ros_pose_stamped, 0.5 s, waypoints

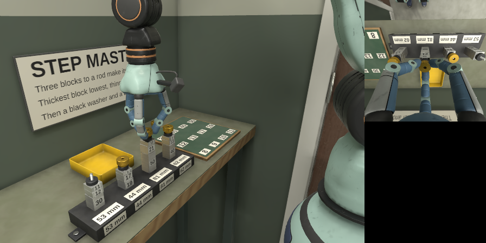R 376 110 123, 0 0 -100, 51 86 0, 18, tips 0 -18 146, 14 9 146, -15 9 146. Base. Camera 12 482 354, 54 -75 -38, -82 -58 -1
pose: {position: {x: 0.3763, y: 0.1105, z: 0.1227}, orientation: {x: 0.265, y: 0.964, z: 0.000, w: 0.000}}
gripper: {position: 0.0185}
thumb: {thumb_x: 0.0000, thumb_y: -0.0180, thumb_z: 0.1457}
index: {index_x: 0.0139, index_y: 0.0088, index_z: 0.1464}
middle: {middle_x: -0.0147, middle_y: 0.0091, middle_z: 0.1459}
base: {forward: 0.0000, left: 0.0000, turn_left: 0.000}

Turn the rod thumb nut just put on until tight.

pose: {position: {x: 0.3762, y: 0.1101, z: 0.1225}, orientation: {x: 0.716, y: 0.698, z: -0.001, w: 0.000}}
gripper: {position: 0.0041}
thumb: {thumb_x: 0.0000, thumb_y: 0.0001, thumb_z: 0.1357}
index: {index_x: -0.0098, index_y: -0.0060, index_z: 0.1295}
middle: {middle_x: 0.0065, middle_y: -0.0046, middle_z: 0.1319}
base: {forward: 0.0003, left: -0.0004, turn_left: 0.001}
